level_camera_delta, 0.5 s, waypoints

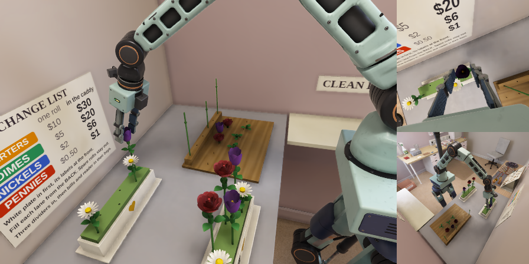R -258 388 629, -34 92 19, 46 -1 89, 46. Base. Camera 615, -4 54 84, 100 8 0

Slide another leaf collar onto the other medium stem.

R524443515499499498473 B500500500
